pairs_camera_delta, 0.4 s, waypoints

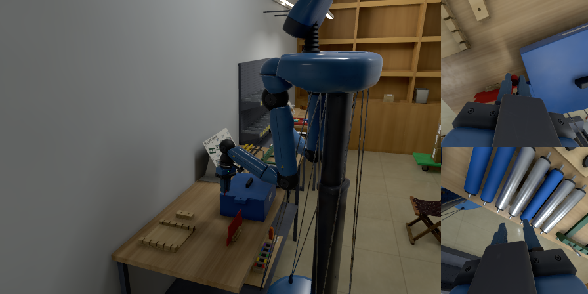R 399 81 2090, 2 95 31, -33 -29 90, 36. L 23 210 1616, -4 94 33, 77 -18 61, 16. Base. Camera 1700, -2 -95 -30

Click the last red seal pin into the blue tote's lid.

R: position x=+0 y=+0 z=+0 | L: position x=+70 y=+1 z=-11 rotation rx=-1.1 ry=+0.8 rz=-2.8 grip=-16 | base forward=+0 left=+0 turn_left=+0.0
